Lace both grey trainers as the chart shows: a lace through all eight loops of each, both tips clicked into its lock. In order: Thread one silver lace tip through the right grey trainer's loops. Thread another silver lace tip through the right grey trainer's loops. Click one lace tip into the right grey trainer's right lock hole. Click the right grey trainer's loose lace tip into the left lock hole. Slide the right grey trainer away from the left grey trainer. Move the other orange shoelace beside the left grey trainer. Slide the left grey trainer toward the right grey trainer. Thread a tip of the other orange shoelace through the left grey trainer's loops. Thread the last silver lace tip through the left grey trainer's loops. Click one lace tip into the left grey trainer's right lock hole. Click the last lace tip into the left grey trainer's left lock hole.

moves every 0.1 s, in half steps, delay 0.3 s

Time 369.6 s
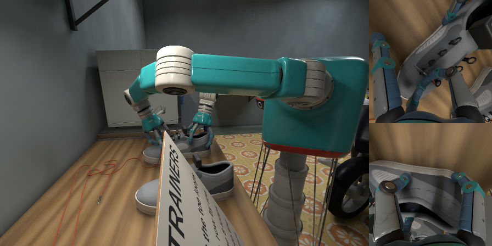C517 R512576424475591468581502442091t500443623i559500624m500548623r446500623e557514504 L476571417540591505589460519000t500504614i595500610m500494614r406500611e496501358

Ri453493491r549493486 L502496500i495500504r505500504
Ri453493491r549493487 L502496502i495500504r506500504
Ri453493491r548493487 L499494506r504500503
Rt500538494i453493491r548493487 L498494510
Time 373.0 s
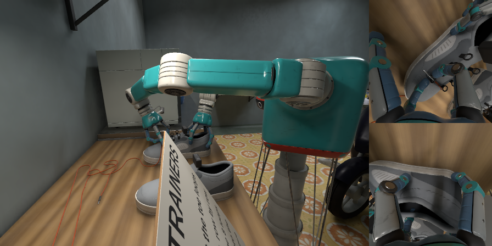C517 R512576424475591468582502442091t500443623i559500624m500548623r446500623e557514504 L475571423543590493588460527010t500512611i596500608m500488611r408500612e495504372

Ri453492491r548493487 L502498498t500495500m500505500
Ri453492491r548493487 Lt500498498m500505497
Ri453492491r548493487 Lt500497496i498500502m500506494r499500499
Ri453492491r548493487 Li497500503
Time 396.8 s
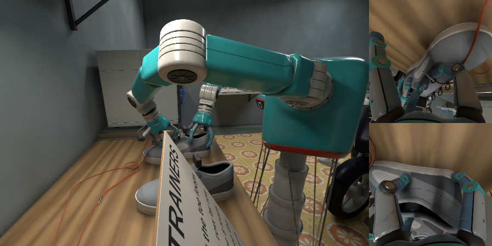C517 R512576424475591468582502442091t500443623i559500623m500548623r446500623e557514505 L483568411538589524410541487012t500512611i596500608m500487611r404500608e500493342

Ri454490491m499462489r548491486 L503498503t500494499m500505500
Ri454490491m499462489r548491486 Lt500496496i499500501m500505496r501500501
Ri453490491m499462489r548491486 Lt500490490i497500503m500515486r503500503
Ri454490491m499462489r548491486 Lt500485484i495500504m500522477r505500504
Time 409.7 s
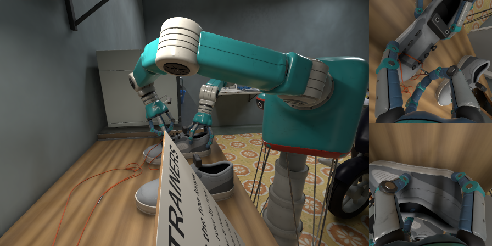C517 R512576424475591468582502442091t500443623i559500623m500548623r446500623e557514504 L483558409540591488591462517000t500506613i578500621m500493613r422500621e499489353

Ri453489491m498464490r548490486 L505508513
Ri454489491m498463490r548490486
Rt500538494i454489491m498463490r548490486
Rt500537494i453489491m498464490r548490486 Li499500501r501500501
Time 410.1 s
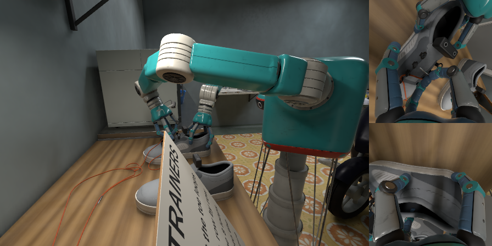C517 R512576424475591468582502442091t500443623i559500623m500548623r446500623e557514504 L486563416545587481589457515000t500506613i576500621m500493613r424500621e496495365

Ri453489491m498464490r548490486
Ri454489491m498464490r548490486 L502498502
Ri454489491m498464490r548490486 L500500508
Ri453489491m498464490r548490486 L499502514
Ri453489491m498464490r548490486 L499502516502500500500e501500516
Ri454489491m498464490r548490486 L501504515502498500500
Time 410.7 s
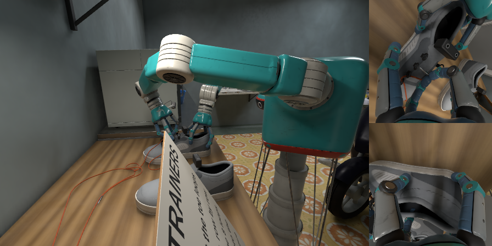C517 R512576424475591468582502442091t500443623i559500623m500548623r446500623e557514504 L486563416545587481589457515000t500506613i576500622m500493613r425500622e496495366

Ri453489491m498464490r548490486 L503504513
Rt500538494i454489491m498464490r548490486 L504502511502500500500
Rt500537494i453489491m498464490r548490486 L500498508502500500500
Ri453489491m498464490r548490486 L499496504506496501500
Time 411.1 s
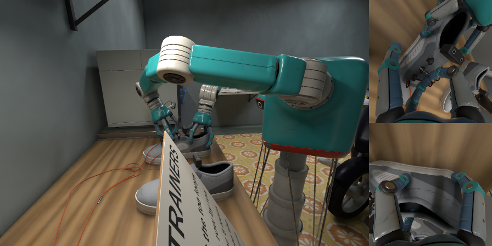C517 R512576424475591468582502442091t500443623i559500623m500548623r446500623e557514504 L486564419545587482589457515000t500506613i575500622m500493613r425500622e496495369

Ri454489491m498464490r548490486 L500494502514490503500
Ri454489491m498464490r548490486 L500496502522486505500
Ri454489491m498464490r548490486 L501500504523484505500
Ri454489491m498464490r548490486 L503500503519486506500
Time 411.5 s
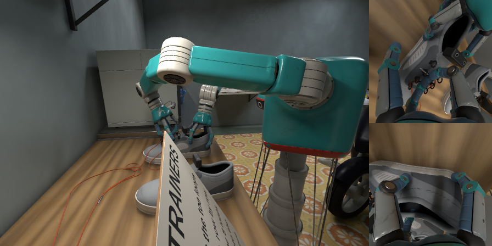C517 R512576424475591468582502442091t500443623i559500623m500548623r446500623e557514505 L486565421545588484589457516000t500506613i575500622m500493612r425500622e496496369

Ri453489491m498464490r548490486 L504498501511492504500
Ri453489491m498464490r548490486 L502498500
Ri453489491m498464490r548490486
Ri454489491m498464490r548490486 L502498500
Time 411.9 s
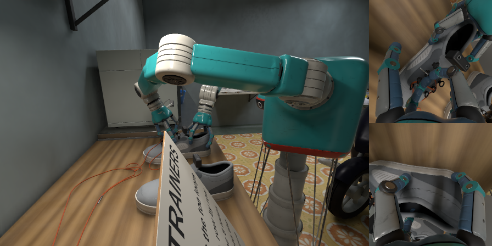C517 R512576424475591468582502442091t500443623i559500623m500548623r446500623e557514505 L486565422542591502589458519000t500506613i575500622m500493613r425500622e496495360

Ri454489491m498464490r548490486
Ri454489491m498464490r548490486
Ri454489491m498464490r548490486 Lt500488489m500519483
Ri454489491m498464490r548489486 L502498498502498500500t500498499m500504498
Ri453489491m498464490r548489486 L503498497t500501500m500499500
Ri453489491m498464490r548489486 Lt500503500m500497500
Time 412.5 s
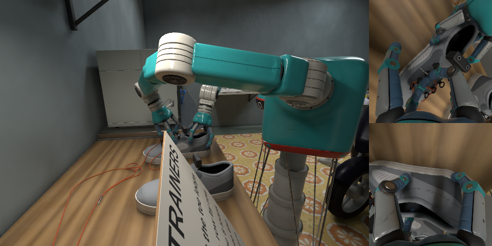C517 R512576424475591468582502442091t500443623i559500623m500548623r446500623e557514505 L486565422542591504589458519000t500506613i575500622m500493613r425500622e497495359

Ri453489491m498464490r548489486 L503500497t500504500m500496500
Ri454489491m498464490r548489486 L504500491t500507500i505500498m500493500r495500498
Ri454489491m498464490r548489486 L503500486t500505499i512500494m500495499r488500494
Ri454489491m498464490r548489486 L503500486i512500493m500498499r488500493
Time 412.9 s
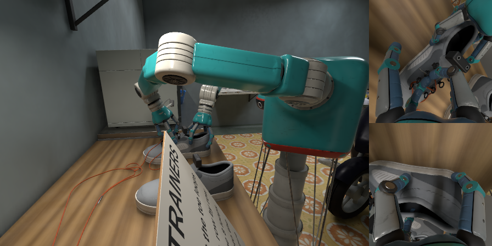C517 R512576424475591468582502442091t500443623i559500623m500548623r446500623e557514504 L486565422542591506589458519003t500508613i575500622m500491613r425500622e497495358

Ri453489491m498464490r548489486 L502500490t500501499i509500494r489500493
Ri453489491m498464490r548489486 Lt500500499i509500493r491500493
Ri453489491m498464490r548489486 L502498498i509500492r492500493
Ri453489491m498464490r548489486 Lr494500495
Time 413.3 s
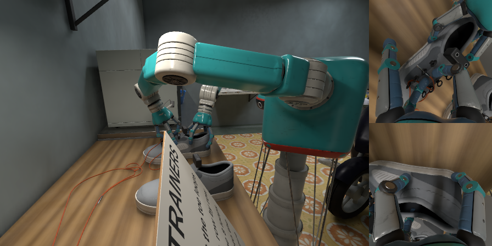C517 R512576424475591468582502442091t500443623i559500623m500548623r446500623e557514504 L487566420542591505589458519013t500513612i586500617m500487612r416500618e497495356

Ri454489491m498464490r548489486 Li505500495
Ri454489491m498464490r548489486 Li502500498
Ri453489491m498464490r548489486
Ri453489491m498464490r548489486 Lt500495500i504500496m500506500
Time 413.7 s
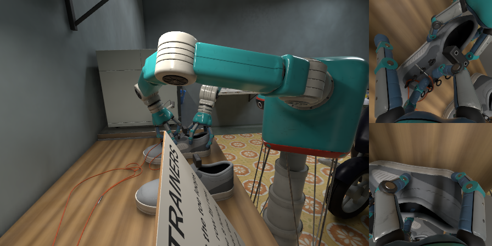C517 R512576424475591468582502442091t500443623i559500623m500548623r446500623e557514504 L487566419542591505589458519013t500513611i592500612m500487612r404500609e497495356

Ri453489491m498464490r548489486
Ri453489491m498464490r548489486 Lt500495500m500506499
Ri453489491m498464490r548489486 Lt500495500m500506499
Ri453489491m498464490r548489486 Lt500495500m500506500
Ri453489491m498464490r548489486 L502496500t500494500m500506501
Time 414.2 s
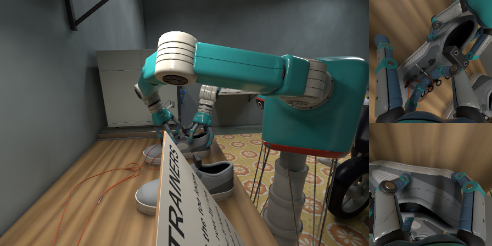C517 R512576424475591468582502442091t500443623i559500623m500548623r446500623e557514504 L487566419542591505589458519004t500509611i592500612m500491612r404500609e497495356

Ri453489491m498464490r548489486 L501494504t500494499m500508500
Ri453489491m498464490r548489486 L500494508t500492494i503500497m500512491r501500501
Ri453488491m498464490r548489486 L498496510t500484485i501500499m500523479r504500504
Ri454488491m498464490r548489486 L498496510t500479477i498500501m500530467r505500504
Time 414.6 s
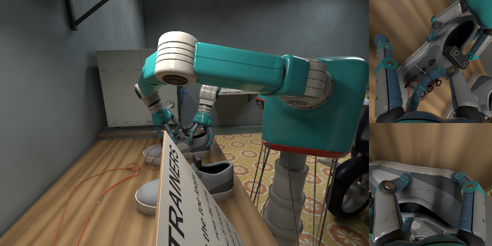C517 R512576424475591468582502442091t500443623i559500623m500548623r446500623e557514504 L487566419542591505589458519000t500506614i592500612m500494615r404500609e497495356

Ri453488491m498464490r548489486 L500496508t500479478i497500503m500530467r505500504
Ri453488491m498464490r548489486 L501498504i496500503r506500505
Ri453488491m498464490r548489486 Lt500480479i497500502m500528470r504500503
Ri454488491m498464490r548489486 Lt500483483i497500502m500524477r504500502
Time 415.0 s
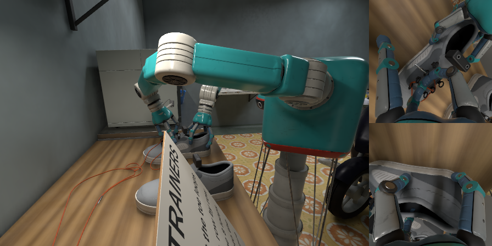C517 R512576424475591468582502442091t500443623i559500623m500548623r446500623e557514504 L486565421542591505589458519000t500505614i589500614m500496614r409500613e497495357

Ri453488491m498464490r548489486 Lt500487488i496500503m500519484r504500502
Ri453488491m498464490r548489486 Lt500487488m500518485
Ri453488491m498464490r548489486 Lt500485486i498500501m500521482r505500503
Ri453488491m498464490r548489486 Lt500483483i501500500m500523478r505500503
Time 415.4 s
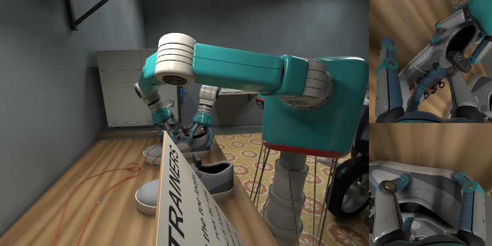C517 R512576424475591468582502442091t500443623i559500623m500548623r446500623e557514505 L486565422542591505589458519000t500506614i585500618m500496614r416500618e497495358

Ri453488491m498464490r548489486 Lt500482482m500524476
Ri453488491m498464490r548489486 L502500498498498500500t500485485i503500498m500520480r500500499
Ri453488491m498464490r548489486 L505500497496496499500t500495492i504500497m500507490r491500495
Ri453488491m498464490r548489486 L501492496500496500500t500505496i510500493m500494496r486500491
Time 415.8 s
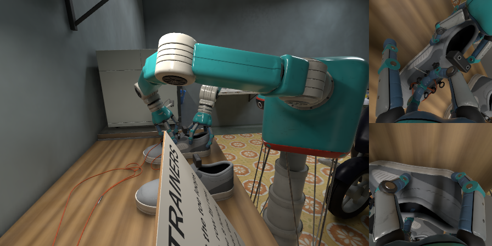C517 R512576424475591468582502442091t500443623i559500623m500548623r446500623e557514505 L486565422542591505589458519000t500506614i584500618m500496614r421500621e497495358

Ri453488491m498464490r548489486 L497482495508498502500t500507497m500491497r485500489
Ri454488491m498464490r548489486 L492482510500500500500t500508499m500490499
Ri453488491m498464490r548489486 L489492530482500496500t500504500m500494501
Ri453488491m498464490r548489486 L495506534477500495500i503500497r497500497
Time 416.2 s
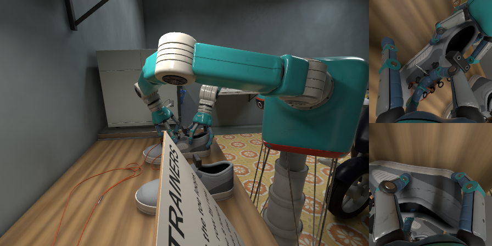C517 R512576424475591468582502442091t500443623i559500623m500548623r446500623e557514504 L486564421541591507588458521004t500509611i589500615m500492610r409500613e497495356

Ri453488491m498464490r548489486 L505516515480500496500i503500497r497500497
Rt500538494i454488491m498464490r548489486 L509514498488500497500r498500498
Rt500537494i453488491m498464490r548489486 L507506497i503500498r498500498
Ri453488491m498464490r548489486
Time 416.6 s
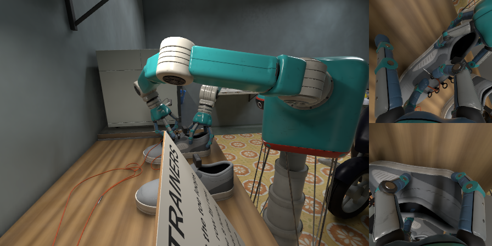C517 R512576424475591468582502442091t500443623i559500623m500548623r446500623e557514504 L485564426544590497587458526014t500514611i591500613m500487611r407500612e496496366

Ri453488491m498464490r548489486 Li503500497r496500496
Ri453488491m498464490r548489486 Li504500496
Ri453488491m498464490r548489486
Ri453488491m498464490r548489486 Lm500501501
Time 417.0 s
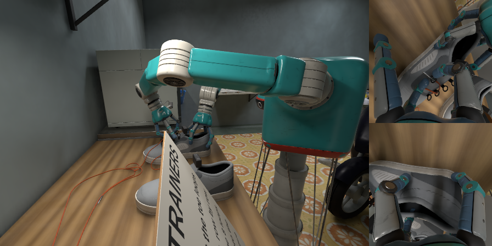C517 R512576424475591468582502442091t500443623i559500623m500548623r446500623e557514504 L485566426545589494587458527014t500513611i593500611m500487611r409500613e496497369

Ri453488491m498464490r548489486 Li501500499
Ri453488491m498464490r548489486 L503498497t500499501m500502501e502492498
Ri453488491m498464490r548489486 Lt500496501m500505500
Ri453488491m498464490r548489486 L505498497t500495500m500506499
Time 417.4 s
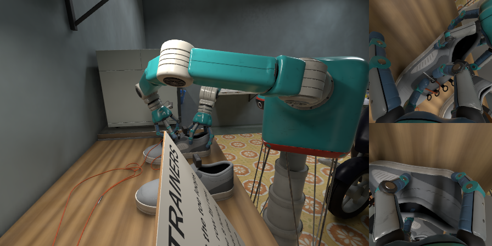C517 R512576424475591468582502442091t500443623i559500623m500548623r446500623e557514504 L485566426545589494587458527013t500513611i596500608m500487611r408500612e496497369

Rt500538494i453488491m498464490r548489486 Lt500495500m500506499
Ri453488491m498464490r548489486 Lt500495500m500506499
Rt500537494i453488491m498464490r548489486 Lt500495500m500506499
Ri453488491m498464490r548489486 Lt500499499m500503498
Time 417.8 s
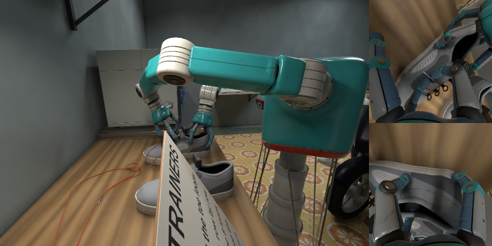C517 R512577424475592468582502443091t500443623i559500623m500548623r446500623e557514504 L485566426544589494587459527005t500509611i596500608m500491612r408500612e496496369

Ri453488491m498464490r548489486 Lt500497496i499500502m500507494r497500497
Rt500538494i453488491m498464490r548489486 Lt500496497i498500502m500509494r498500498
Ri453488491m498464490r548489486 Li497500503m500508495
Rt500537494i453488491m498464490r548489486 Li496500504m500508495r498500499
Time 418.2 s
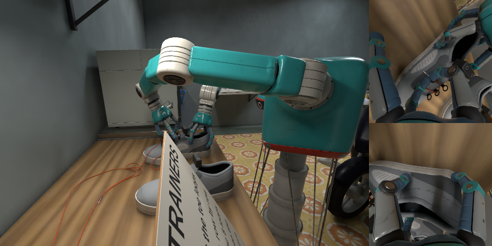C517 R512577424475592468582503443091t500443623i559500623m500548623r446500623e557514504 L486566426545589494587459527001t500506611i596500608m500492612r408500612e496496369

Ri453488491m498464490r548489486 Lt500495497i496500503m500509494
Ri453488491m498464490r548489486 L502498498t500494496i498500502m500510493r499500499
Rt500538494i453488491m498464490r548489486
Ri453488491m498464490r548489486 L501498504t500494495m500512492r502500501
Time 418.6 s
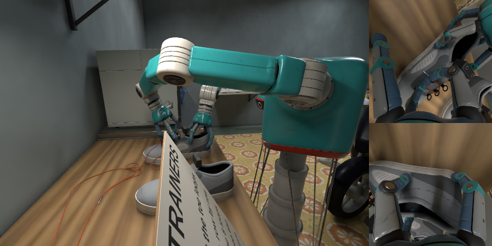C517 R512577424475592468582503443091t500443623i559500623m500548623r446500623e557514504 L486566426545589494587459527000t500506611i593500611m500493612r408500613e496496369

Ri453488491m498464490r548489486 L499500512t500493495m500513491r503500502
Rt500537494i453488491m498464490r548489486 L498496518502500502500t500492494m500513490r504500503
Ri453488491m498464490r548489486 L498488518501502506500i498500501m500514489r505500504
Ri453488491m498464490r548489486 L497476524503502515500t500491493i496500503r506500504
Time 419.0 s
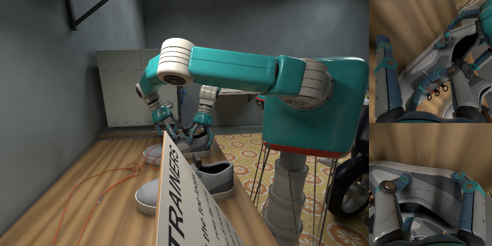C517 R512576424475592468582503443091t500443623i559500623m500548623r446500623e557514504 L485566426545589494587458527000t500506611i591500613m500493612r409500613e496496370

Ri453488491m498464490r548489486 L496466536507502524500i496500503r506500504
Ri453488491m498464490r548489486 L494454548518502532500i498500502m500515488r505500503
Rt500538494i453488491m498464490r548489486 L492448558526500540500r505500503
Ri453488491m498464490r548489486 L490438557537496547500i499500501
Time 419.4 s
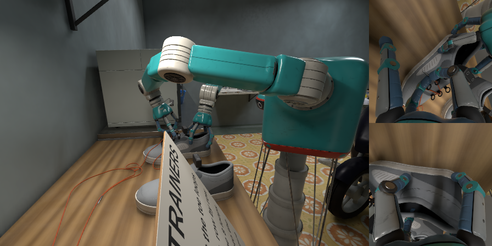C517 R512576424475591468582502443091t500443623i559500623m500548623r446500623e557514505 L484562432535593495591467525000t500506611i587500616m500493612r416500618e497493373

Rt500537494i453488491m498464490r548489486 L491426553544494552500
Ri453488491m498464490r548489486 L494412540549488558500t500490492m500516487r502500501e529426441
Ri453488491m498465490r548489486 L500400529552482560500t500491493m500514489
Ri453488491m498465490r548489486 L503392523549480556500
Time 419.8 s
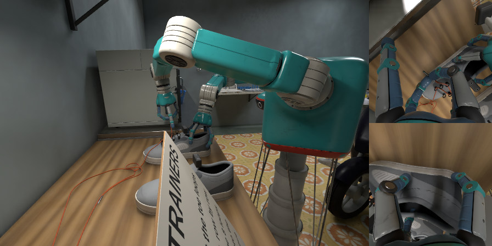C517 R512576424475591468582502443091t500443623i559500623m500548623r446500623e557514505 L482552444507598516597489522000t500506611i586500617m500493612r420500620e499485369

Rt500538494i453488491m498465490r548489486 L504390521545482549500m500515488r501500500
Ri453488491m498465490r548489486 L499390522535486536500
Rt500537494i453488491m498464490r548489486 L497386524529488525500r502500501
Ri453488491m498465490r548489486 L494402519524480513500e520470502
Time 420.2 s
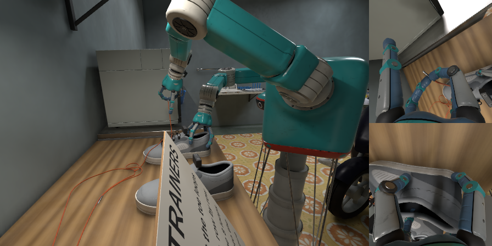C517 R512576424475591468582502443091t500443623i559500623m500548623r446500623e557514505 L480531450464581547591519536000t500505611i584500618m500493612r421500621e506470357

Ri453488491m498465490r548489486 L491428512520470502500
Ri453488491m498465490r548489486 L485474503516450485500
Rt500538494i453488492m498465491r548489487 L477522493515426466500
Ri453488491m498465490r548489486 L470556485516410454500e492506568
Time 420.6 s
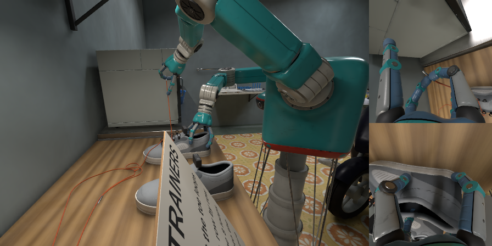C517 R512576424475591468582502442091t500443623i559500623m500548623r446500623e557514505 L479509455446563556582524552000t500505611i584500618m500493612r423500621e512462354

Rt500537494i453488491m498465490r548489486 L469570481515404450500e489514569
Ri453488491m498465490r548489486 L468574477515404448500e482528564
Rt500538494i453488491m498465491r548489486 L468576477516402446500e478542557
Ri453488492m498465491r548489487 L466576476516402446500e475552550
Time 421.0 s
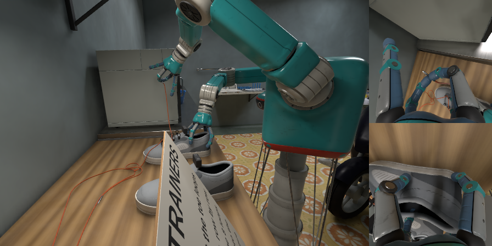C517 R512576424475591468582502442091t500443623i559500623m500548623r446500623e557514504 L473515453439574530544499590000t500505611i584500618m500493612r424500622e511461364

Rt500537495i453488492m498465491r548489487 L466576476516402446500m500516487e472560543
Rt500537494i453488491m498465490r548489486 L467574474515404448500t500490492m500517486
Ri453488491m498465490r548489486 L465574472514406452500t500489490m500519483
Rt500538494i453488491m498465491r548489486 L459574463514408462500t500487488m500521480
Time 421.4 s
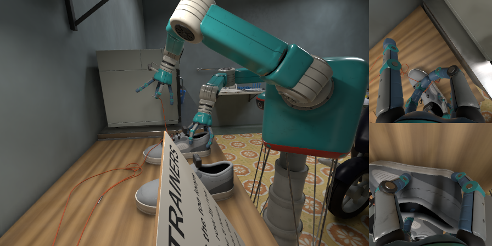C517 R512576424475591468582502442091t500443623i559500623m500548623r446500623e557514504 L466535447468595500460486591000t500505611i584500618m500493612r424500622e505473379

Ri453488491m498465491r548489486 L449572450511412476500t500485486m500523477
Rt500537494i453488491m498465490r548489486 L443568441506418489500t500484484m500525473
Ri453488492m498465491r548489487 L442566436503424497500m500526472
Ri453488491m498465490r548489486 L448564436502438500500t500487488i499500500m500522479r501500500
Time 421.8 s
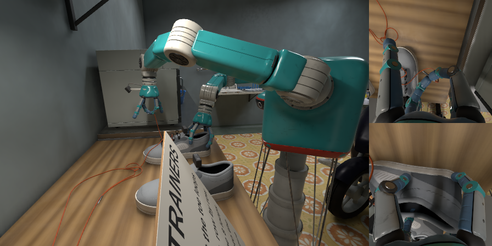C517 R512576424475591468582502442091t500443623i559500623m500548623r446500623e557514504 L459549441496600499414497550000t500505611i584500618m500493612r424500622e501484382

Rt500538494i453488491m498465491r548489486 L459564436500454502500t500490492m500517486r502500501
Rt500537494i453488491m498465490r548489486 L472554449500472502500t500492493m500515488
Ri453488492m498465491r548489487 L487538466i503500498
Ri453488492m498465491r548489487 L496520483500498500500
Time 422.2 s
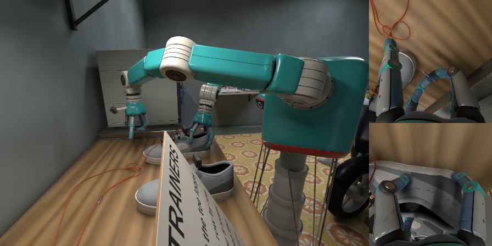C517 R512576424475591468582502442091t500443623i559500623m500548623r446500623e557514504 L446566426500600500400500497000t500505611i581500620m500493612r425500622e497497377

Rt500538494i453488491m498465491r548489486
Ri453488491m498465490r548489486 L502498498r499500499
Rt500537494i453488491m498465490r548489486
Ri454488491m498465490r548489486
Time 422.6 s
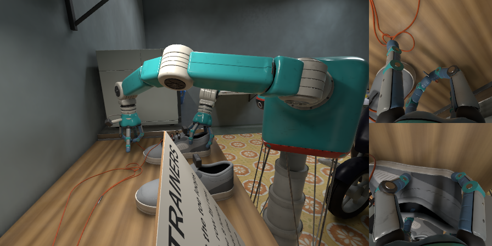C517 R512576424475591468582502442091t500443623i559500623m500548623r446500623e557514504 L444572421500600500400500492000t500505611i581500620m500493612r425500623e496500375

Ri453488491m498465490r548489486 L502508500
Ri453488491m498465491r548489486 L502524500
Rt500538494i453488491m498465491r548489486 L502542500
Ri453488491m498465491r548489486 L500556498
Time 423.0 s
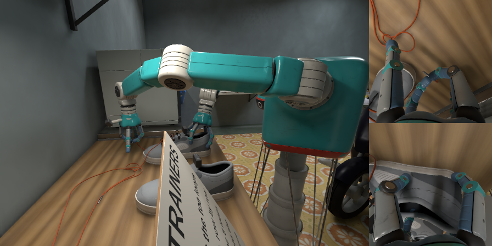C517 R512576424475591468582502442091t500443623i559500623m500548623r446500623e557514504 L444572421500600500400500492000t500505611i581500620m500493612r425500622e496500374

Rt500537494i453488491m498465490r548489486 L500550498
Ri454488491m498465490r548489486 L502532500t500492494i504500498m500514489
Ri453488492m498465491r548489487 L502514500t500497497i501500499m500507495
Ri453488491m498465491r548489486 Lt500501500i499500500m500499500
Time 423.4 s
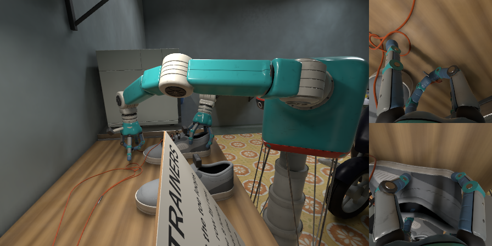C517 R512576424475591468582502442091t500443623i559500623m500548623r446500623e557514504 L444582421500600500400500492000t500505611i581500620m500493612r424500622e496505376

Rt500538494i453488491m498465491r548489486 Lt500502500m500498500
Ri453488491m498465491r548489486 Lt500503500m500497500
Rt500537494i454488491m498465490r548489486 Lt500506500i504500498m500494500r495500498
Ri454488492m498465491r548489487 Lt500507500i510500494m500494500r487500493
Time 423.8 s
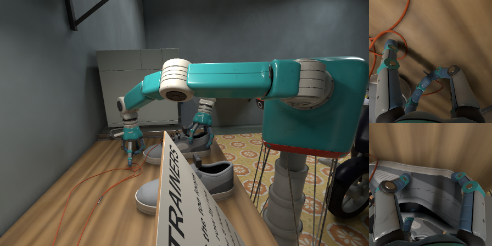C517 R512576424475591468582502442091t500443623i559500623m500548623r446500623e557514504 L444586421500600500400500492001t500507611i581500620m500492612r424500622e496508376

Ri453488491m498465491r548489486 Lt500505500i511500492m500496499r486500492
Ri453488491m498465491r548489486 Li509500493r487500491
Ri453488491m498465491r548489486 Li506500495r491500493
Ri454488491m498465491r548489486 Li506500495r494500495
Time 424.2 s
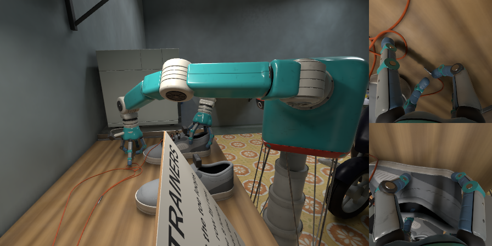C517 R512576424475591468582502442091t500443623i559500623m500548623r446500623e557514504 L444585421500600500400500492012t500513611i587500616m500487612r416500618e496508376

Ri454488491m497465491r548489486 L501502506i503500497r496500497
Ri454488491m497465491r548489486 L501508515i503500497
Ri453488491m497465490r548489486 L501510515i502500498r499500499
Ri454488491m497465491r548489486 L501508506
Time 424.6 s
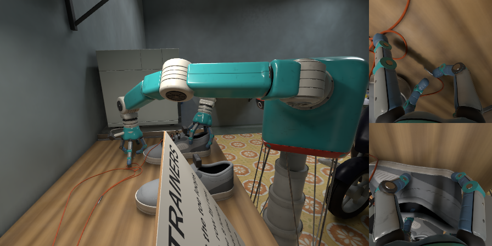C517 R512576424475591468582502442091t500443623i559500623m500548623r446500623e557514504 L444585421500600500400500492015t500514611i594500611m500486611r406500610e496508376

Rt500538494i454488491m497465491r548489486 L502504500
Rt500537494i454488491m497465491r548489486 L500500498r498500498
Ri454488492m497465491r548489487
Ri454488491m497465491r548489486
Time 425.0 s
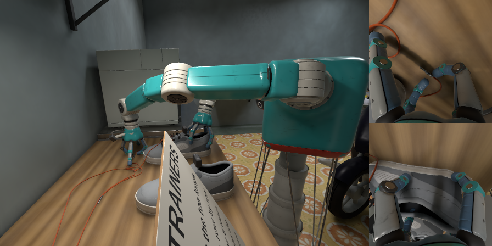C517 R512576424475591468582502442091t500443623i559500623m500548623r446500623e557514504 L444588424500600500400500492015t500514611i596500609m500486611r406500610e496511379

Ri453488491m497465491r548489486
Ri454488491m497465491r548489486
Ri454488491m497465491r548489486
Ri454488491m497465491r548489486
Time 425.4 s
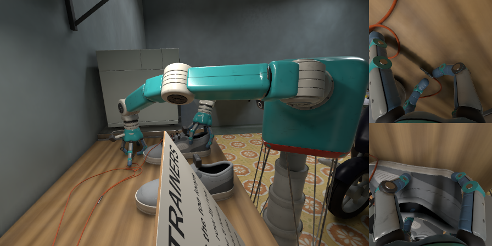C517 R512576424475591468582502442091t500443623i559500623m500548623r446500623e557514504 L444588423500600500400500492015t500514611i596500609m500486611r406500610e496511379

Ri454488491m497465491r548489486
Ri454488491m497465491r548489486 L500496500500496500500
Ri454488491m497465491r548489486 L496492499500480500500
Ri454488491m497465491r548489486 L494492499500470500500
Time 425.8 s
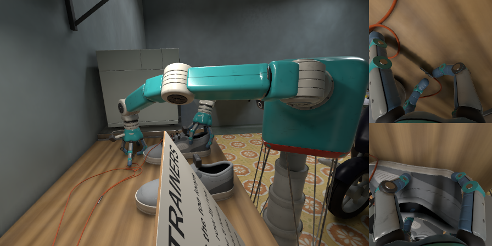C517 R512576424475591468582502442091t500443623i559500623m500548623r446500623e557514504 L444588423500600500400500492015t500514611i596500609m500486611r406500610e496511379

Ri454488491m497465491r548489486 L496496499500480502500
Ri454488491m497465491r548489486 L498502500
Ri454488491m497465491r548489486
Ri454488491m497465491r548489486 Lt500495500m500505500r498500498
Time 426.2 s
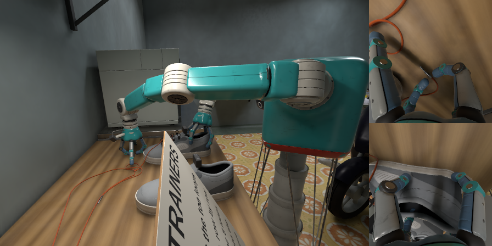C517 R512576424475591468582502442091t500443623i559500623m500548623r446500623e557514504 L443587423500600500402500478015t500514611i596500609m500486611r406500610e496511380

Ri454488491m497465491r548489486
Ri454488491m497465491r548489486 Lt500495500m500505500
Ri454488491m497465491r548489486 L502498498t500495500m500506500
Ri454488491m497465491r548489486 Lt500495500m500505500
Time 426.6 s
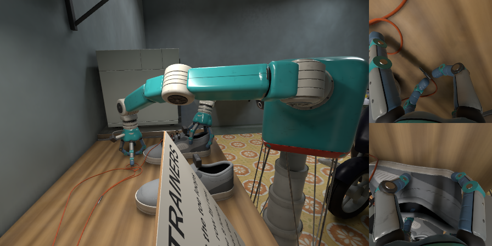C517 R512576424475591468582502442091t500443623i559500623m500548623r446500623e557514504 L443588423500600500403500477011t500512612i596500609m500488612r406500610e496511381

Ri454488491m497465491r548489486 Lt500495500m500506500
Ri454488491m497465491r548489486 L500496500t500496497i499500501m500506495r498500498
Ri454488491m497465491r548489486 L502494500t500496495i497500502m500507493r500500499
Ri454488491m497465491r548489486 L502488500t500493495i496500504m500511492r501500500
